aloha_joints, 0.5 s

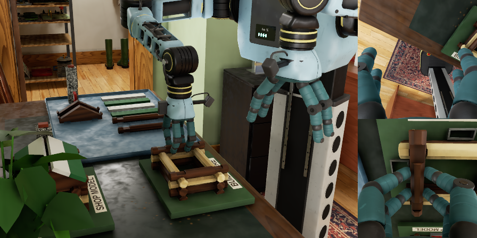R joints 87 31 -105 104 83 -75 11, 428 -79 75, 0 -1 -100, 44 90 0, 14, tips 19 -15 130, 19 15 130, -19 14 130, -19 -16 130. L joints 101 52 -91 92 -83 97 -50, 508 264 254, 0 0 -100, 0 -100 0, 112, tips 19 66 131, 19 -66 131, -19 -66 131, -19 66 131. Torso joints 695. Base. Camera 1165 617 527, -68 -64 -35, -69 72 1
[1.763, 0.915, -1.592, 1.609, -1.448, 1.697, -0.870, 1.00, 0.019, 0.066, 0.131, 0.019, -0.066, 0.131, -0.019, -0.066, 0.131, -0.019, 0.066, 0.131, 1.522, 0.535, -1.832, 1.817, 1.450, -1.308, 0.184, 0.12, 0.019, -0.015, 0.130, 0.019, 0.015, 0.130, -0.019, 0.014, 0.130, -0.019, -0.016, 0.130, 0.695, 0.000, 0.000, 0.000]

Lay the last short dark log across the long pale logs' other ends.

[1.763, 0.915, -1.592, 1.609, -1.448, 1.697, -0.870, 1.00, 0.019, 0.066, 0.131, 0.019, -0.066, 0.131, -0.019, -0.066, 0.131, -0.019, 0.066, 0.131, 1.519, 0.535, -1.834, 1.814, 1.448, -1.305, 0.179, 0.20, 0.019, -0.019, 0.130, 0.019, 0.019, 0.130, -0.019, 0.018, 0.131, -0.019, -0.020, 0.131, 0.695, 0.000, 0.000, 0.000]
